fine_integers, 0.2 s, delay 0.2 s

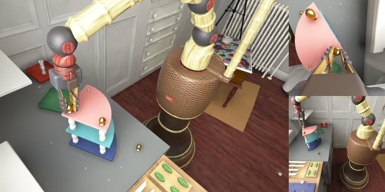R 764 -122 1033, 5 -2 -100, 99 -9 5, 23. Base. Camera 997 371 1628, -59 -41 -70, -67 73 14
76369,-12214,103284,22871,20823,311,2288,0,0,0

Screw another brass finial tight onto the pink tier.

76366,-12147,103005,29630,9301,702,18,7,1,2
